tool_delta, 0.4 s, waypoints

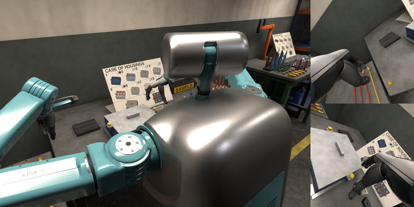R 7 454 903, 0 100 0, -89 0 46, 89, tips 15 -5 124, 21 98 126, 4 100 125. L -374 411 553, 1 100 0, 72 -1 -69, 26, tips 15 -26 124, 21 -67 125, 4 -67 125. Base. Camera 1463, 0 47 88, 100 0 0

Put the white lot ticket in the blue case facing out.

R462514511500500525474t500508501i500480500m500481500 L500500500t500500500i500500500m500500500 B500500500
